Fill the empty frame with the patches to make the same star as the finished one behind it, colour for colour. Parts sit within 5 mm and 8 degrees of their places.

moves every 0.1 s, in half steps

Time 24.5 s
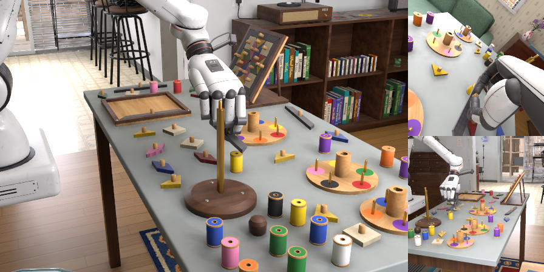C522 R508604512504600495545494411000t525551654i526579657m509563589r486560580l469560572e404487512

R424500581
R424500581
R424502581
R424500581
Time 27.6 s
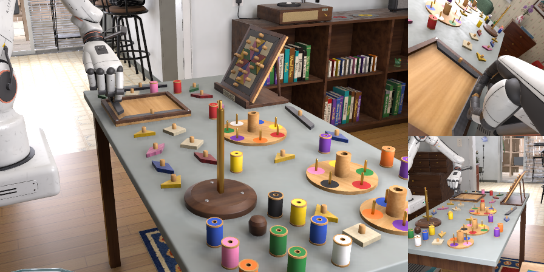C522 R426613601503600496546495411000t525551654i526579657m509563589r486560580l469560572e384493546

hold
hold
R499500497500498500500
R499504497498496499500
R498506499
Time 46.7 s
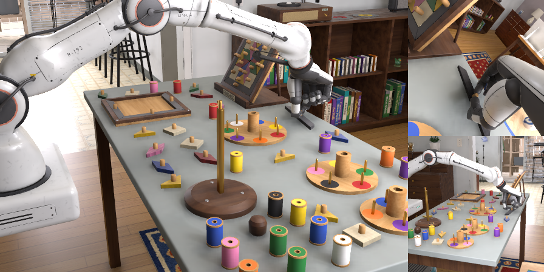C522 R570620584503600504555495583000t525550655i526580657m509562605r486557594l470556584e463531508

Rt500504497i501496497m500500496r500500496l500500496
R498494499t501506497i501495497m500500495l501501496
R498478499m500500495r500500496l501501496
R496456498t501505498i501495498m500500495r500500496l501501496
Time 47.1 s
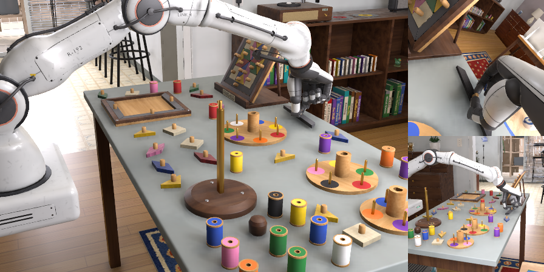C522 R570619584503600504555495583000t525551654i526579656m509562600r486557590l470557580e463530508

R481430494500504500500m500500496r500500496
R462420493500510500500m500500496r500501496l500501497
R439428490500516500500t500505499m500500496r500501496l500501497
R420446489500520500500
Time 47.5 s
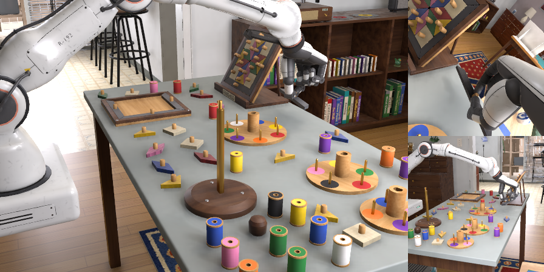C522 R562604583503600505561494579000t525551654i526579656m509562595r486557585l470558576e454516506

R402470490500524500500m500500496r499501496l500501497
R395488494497526501500
R396500496497526501500t501505498m500501497r499501497l500501498
R405500500497524501500m500502498r500502498
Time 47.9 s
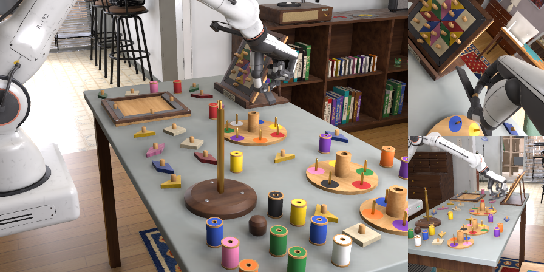C522 R542600581505600505575493566000t524551654i526579656m509562591r486558581l469559573e435498502

R413500501497522501500
R422498505497520503500
R426498507498520504500r499502499
R430500508499520502500
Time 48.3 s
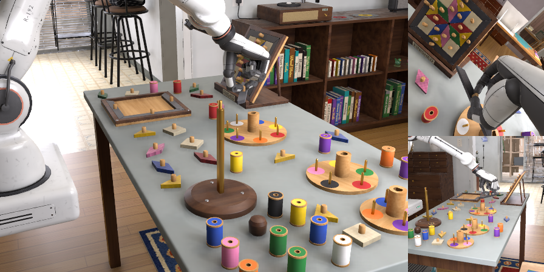C522 R524600582505600504585494553000t524551654i526579656m509564589r486560580l469559572e423491500

R426500511497520501500
R425500515497520501500
R419500519497522501500
R408500525497528501500
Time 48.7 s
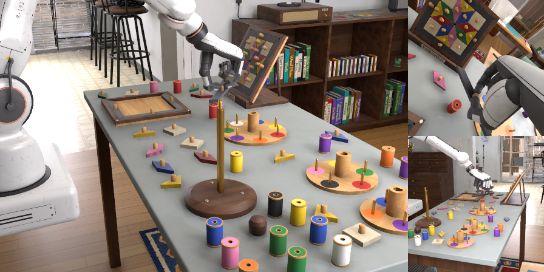C522 R508600586505600503592494539000t524551654i526579656m509564589r485561579l469559572e414488500

R399498530499530502500
R399498536499530502500
R398500543497532501500
R400500550497532501500
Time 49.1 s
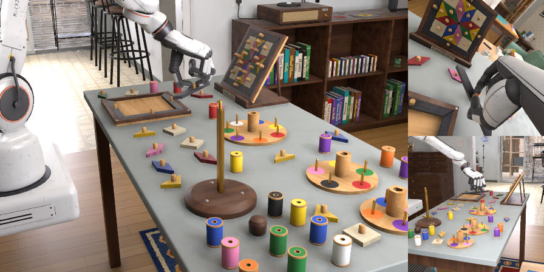C522 R486600593506600502598494516000t524551654i526579656m509564589r485561579l469559572e406487503

R403500551499530502500
R404502556498530504500
R409502560498530504500
R411502565498530504500
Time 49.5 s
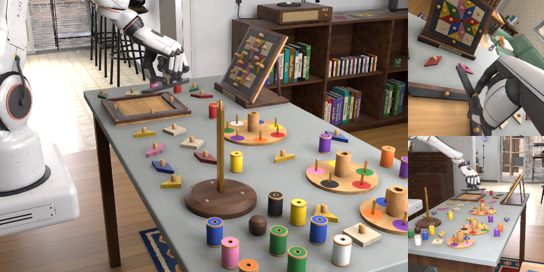C522 R466600605506600501600494493000t524551654i526579656m509564589r485561579l469559572e402490513

R412500568498528504500
R415500571498528504500
R421506572499528502500
R431518569499524502500
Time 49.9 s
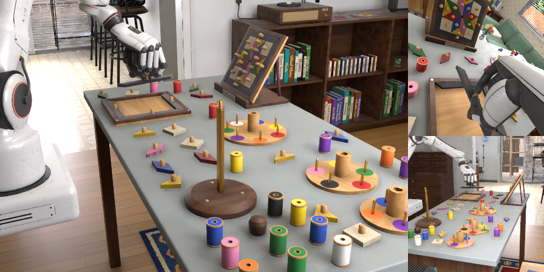C522 R448600620506600499596494472000t524551654i526579656m509564589r485561579l469559572e398500529

R444534557498518504500
R459550542500514504500
R474554526501508503500
R487544512501504503500
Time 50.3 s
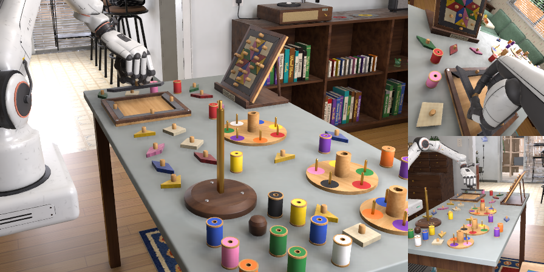C522 R439609630505600498592494461000t524551654i526579656m509564589r485561579l469559572e396511542

R495526502
hold
hold
hold
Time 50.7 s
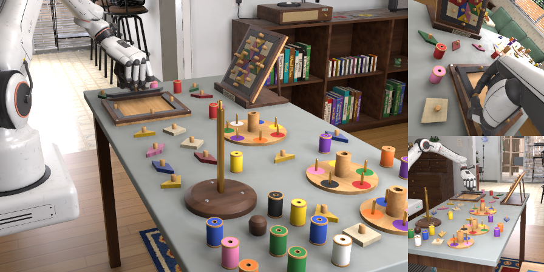C522 R439613630504600498592495461000t524551654i526579656m509564589r485561579l469559572e396513543

hold
hold
R501498498
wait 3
R499498497499502502500
R498500495494508509500
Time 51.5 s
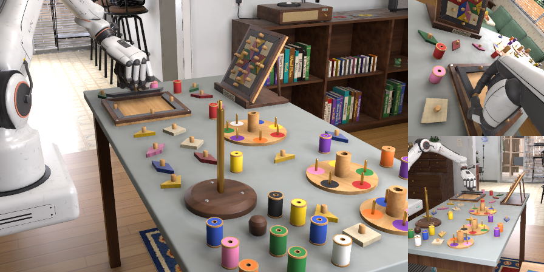C522 R438613630503600497591496459000t524551654i526579656m509564589r485561579l469559572e396513543

R498504495494510510500
R497508497497506507500
R499508497
R501508498
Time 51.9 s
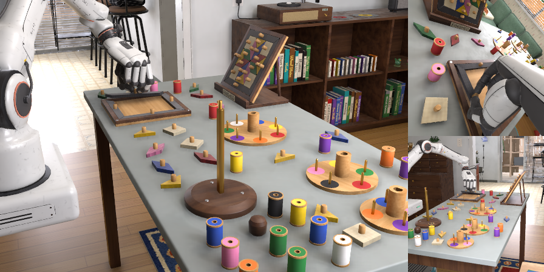C522 R438615630498600495590499456000t524551654i526579656m509564589r485561579l469559572e398516545

R503506499t502505498
R504502502500498500500
R506500502
R506500502500498500500
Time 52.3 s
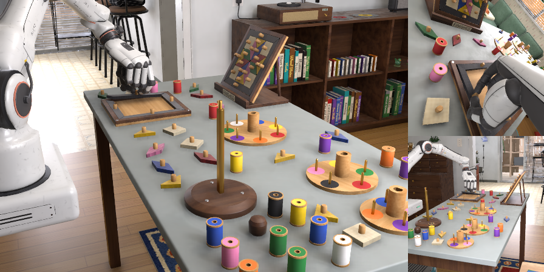C522 R439616630498600495590499457000t525551654i526579656m509564589r485561579l469559572e398516546

R504500502501498498500
R500502500503498493500
R497504497504500491500
R495504496504502491500
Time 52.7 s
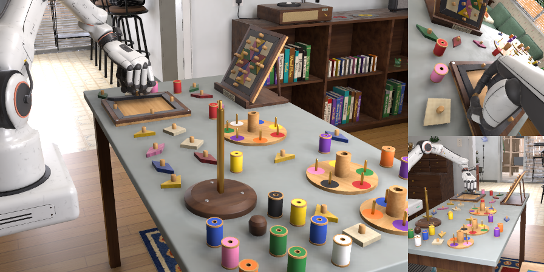C522 R439617631503600496590496457000t525551654i526579656m509564589r485561579l469559572e397516546

R494502498505502493500
R494502498502502496500
R499502497501502498500
R501502498
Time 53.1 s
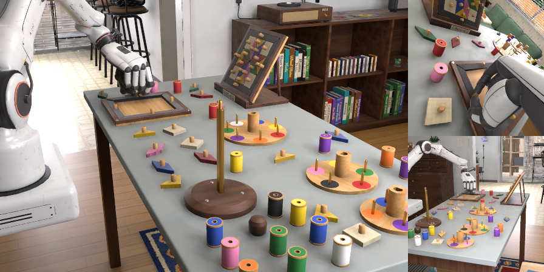C522 R439618631506600498590494456000t525551654i526579656m509564589r485561579l469559572e396516546

R499502497
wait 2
R501496498t501504498i500496498
Rt500502499i500499499
Rt500499500i500501500
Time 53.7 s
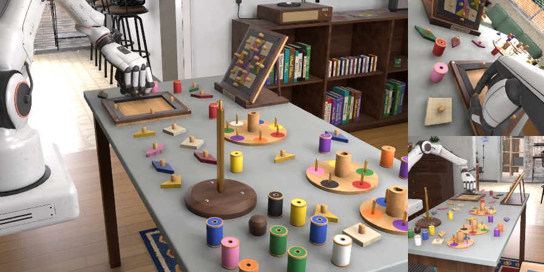C522 R439618631506600498590494456000t525551654i526580656m509564589r485561579l469559572e396516546

R499496497t500499500i500501500
Rt500498500i500502500
R499492497t500498500i500502500
R501480498t500494501i499506500m500500502r500499501l500499501
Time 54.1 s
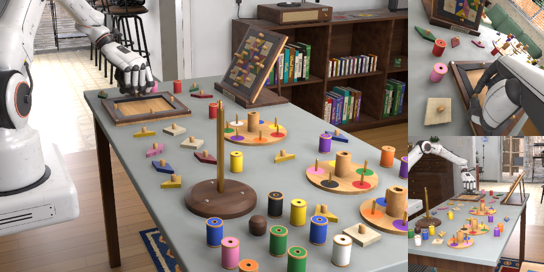C522 R439617631506600498590494456003t525548654i526582656m509564589r485561579l469559572e396516546

R500468500501500503500t500493500i499509500m500499508r500498506l501497504
R497468507501498503500t500495500m500499508r500498505l501496505
R492476519500496500500m500500509r500498509l501499506
R485486541500490500500m500499508l501499504
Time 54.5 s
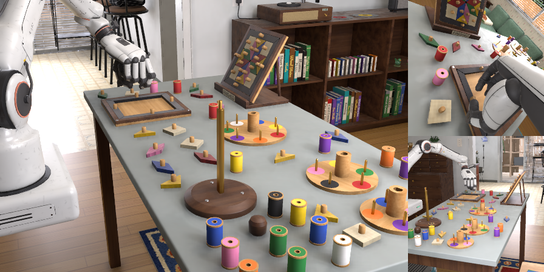C522 R438611634505600498591495458013t525543654i525591656m509563599r486558587l469556579e396515545

R479496563500484500500m500499507r500500505l501500503
R476502568500482500500r500500503l501500502
R477506562500482500500r500500503l501500502
R484510543502488501500r500500503l501500502
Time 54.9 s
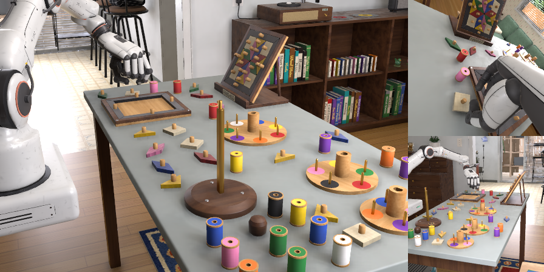C522 R433612648505600497595495470012t525542654i525591656m509562605r486558592l470556582e394526552

R493514523502494501500r500500502l500500503
R496508509r500499502
R497500501503498499500m499500501
R499498497l501500501
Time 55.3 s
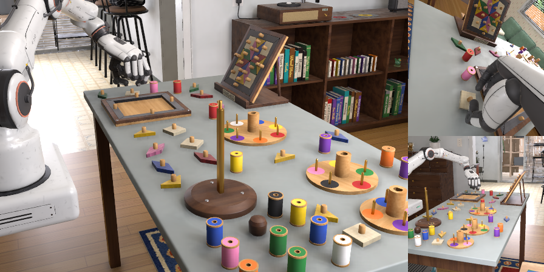C522 R432614650505600498596495472012t525542654i525591656m509562605r486557594l469556584e393529554

hold
Rt500503500i500497500
R500508500t500505500i500495500
R499518502
R498522499i500495500
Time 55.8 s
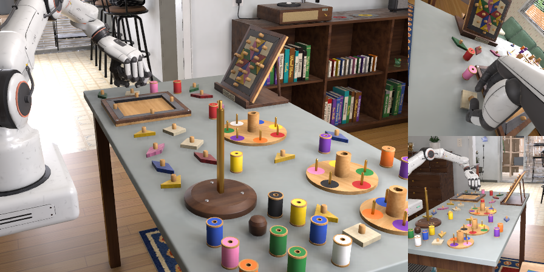C522 R432616650505600498596495472006t525547654i525588657m508561605r486557594l470556585e393530554

R499518497t500502500i501495500
R499512497i501495500
R499508497t500502500i501495500
R499504497t499503500i500495500
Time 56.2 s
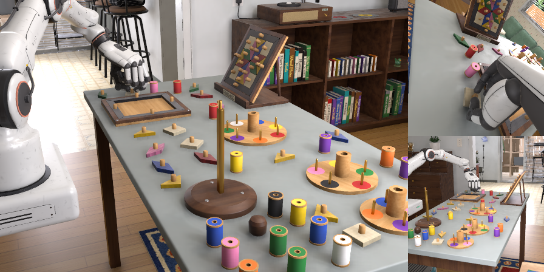C522 R432620650505600499596495472002t525549654i526582657m508561605r486557594l470556585e393531555

Rt499504500i500495500
Rt500504500i500494499
Rt500500499i500498498r500500499l500500499
Rt501502498i501496497m500500497r500501496l500500497
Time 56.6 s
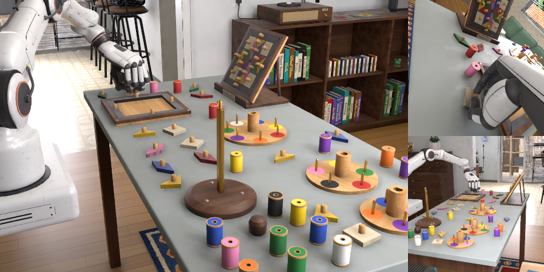C522 R432620650505600499596495472000t524550655i526580657m508561605r486557594l470556584e393531555

Rt501504497i501494496m501500495r500500496l501500496
R501494498t501505498i501495497r500500496l501501496
R501480498t501506498i501495498m500500495r500500496l501501496
R501462498i501495498m500500495r500500496
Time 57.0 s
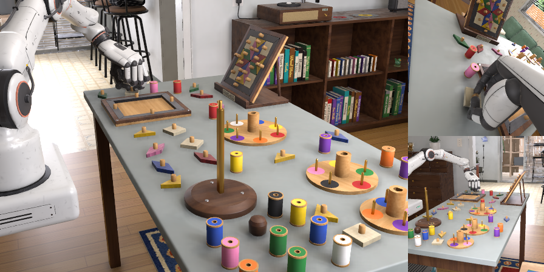C522 R432618650505600499596495472000t525551654i526579656m509562599r486557588l470557579e393530555

R499448497r500501496l501501497
R499446491500498500500m500500496r500501496l500501497
R497462475500494500500m500500496r500501496l500501497
R497478455500488500500
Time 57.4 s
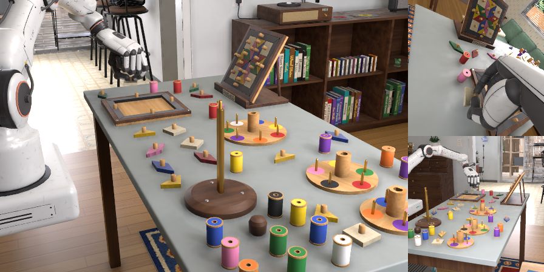C522 R432609647505600499597495475000t525551654i526579657m509562593r486558583l470558575e393524551

R495492438500484500500m500501496r500501496l500501497
R493496426500480500500
R492498419500478500500
R492498413500476500500m500502498r499502499l500501499
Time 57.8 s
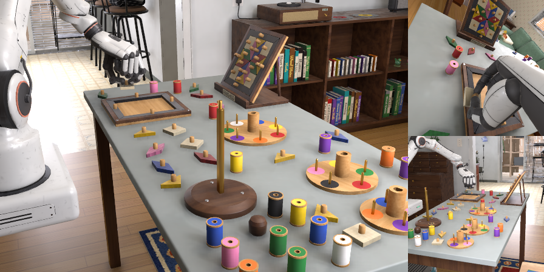C522 R431608632505600501599495491000t525551654i526579657m509563590r486558580l469559573e392505536

R492502413498478499500
R493512426498482499500
R495520448497486501500r500502499
R498522469497492501500
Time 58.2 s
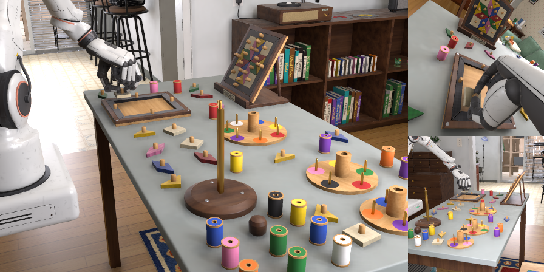C522 R429611618505600501600495504000t525551654i526579657m509564589r486561580l469560572e392495523

R500514485
R500506494500500500500
hold
hold
hold
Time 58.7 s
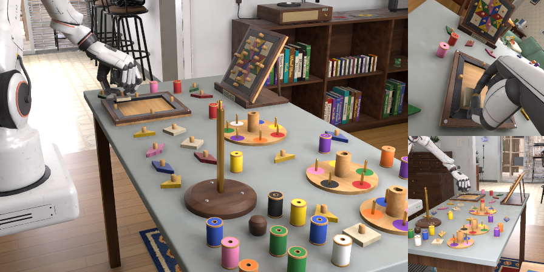C522 R429613617505600501600495504000t525551654i526579657m509564589r486561579l469560572e392494522

R500500500
R500504500498498499500
R500508500
R500510500
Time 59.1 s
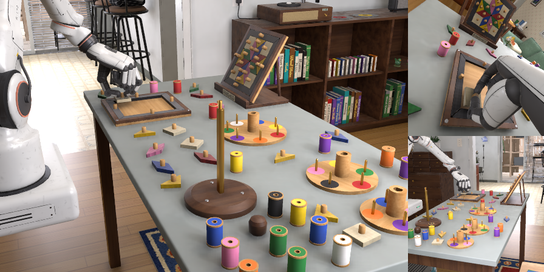C522 R429614617505600500600495505000t525551654i526579657m509564589r486561579l469560572e392495523

R501508498
R499508497
R498508499
R497508501
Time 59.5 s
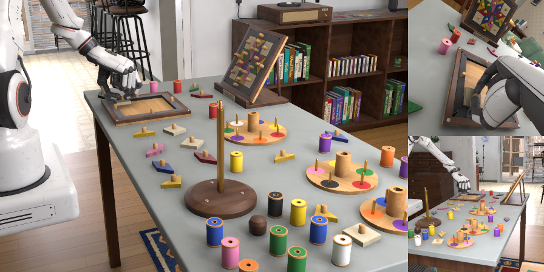C522 R429617617505600500600495505000t525551654i526579657m509564589r486561579l469560572e392496524

R497506503
R497506501
R498506499
hold
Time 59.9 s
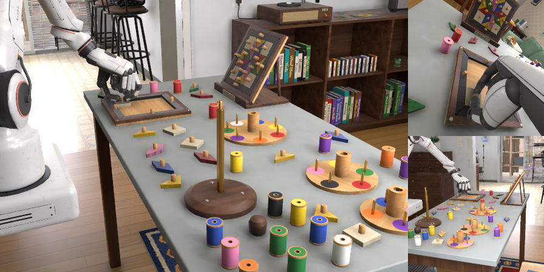C522 R429618618505600500600495505000t525551654i526579657m509564589r486561579l469560572e391496525

hold
hold
R501498498t500502499i500498499
R501496498t500499500i500501500
hold
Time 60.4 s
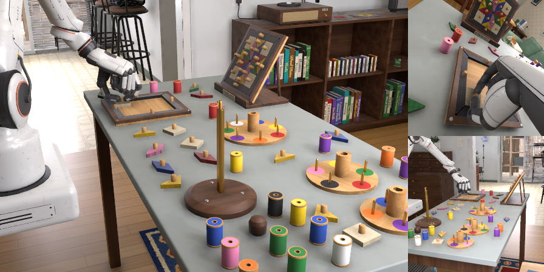C522 R429618618505600500600495505000t525551654i526579657m509564589r486561579l469560572e391496525

Rt500498500i500502500
R501494498t500498500i500502500
R501480498t500496500i499504500
R500468496t500492500i499510499m500498507r500497504l501497504
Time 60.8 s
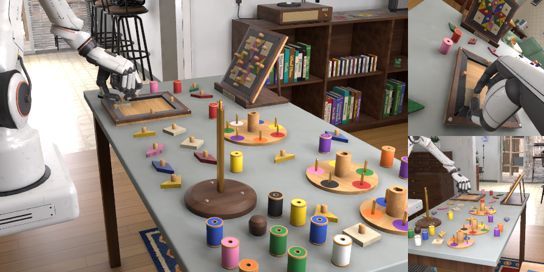C522 R429616618505600500600495505004t524548654i526582657m509564589r486561579l469560572e391496524

R503466488t500494500m500497510r500496506l500498504
R507474477500502500500i499506500m500498512r500497510l501497508
R519486454500504500500m500500509l501499504
R527496429500506500500m500500506l502497505
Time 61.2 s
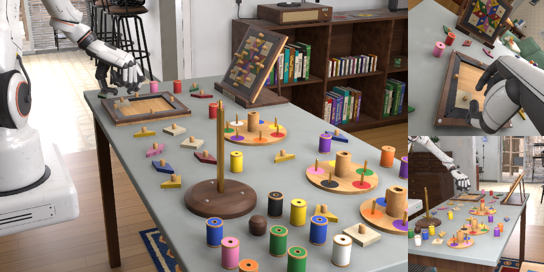C522 R431611613505600500600495504013t524542654i524591656m509562601r486557589l469556579e392492519

R534500410500508500500r500500503l501499504
R539498399500508500500m499500502r500500503
R540498396500508500500r500500503
R538498397498510499500l500501502
